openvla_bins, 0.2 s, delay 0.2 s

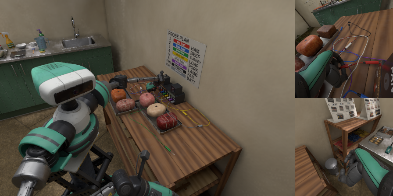R 77 348 659, 30 36 88, 84 33 -43, 11, tips 17 28 106, 17 66 108, 6 44 74, -10 40 66, -21 39 60. L 39 -62 1598, 12 62 77, 95 15 -27, 0, tips 17 -37 105, 19 -57 108, 6 -44 63, -10 -42 57, -22 -41 52. Base. Camera 905, 0 -82 -57

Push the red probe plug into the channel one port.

128 128 128 128 128 128 31 128 128 128 128 128 128 128 128 128 128 128 128 128 128 128 135 123 112 121 150 130 0 128 128 128 128 128 128 128 128 128 128 128 128 128 128 128 128 128 128
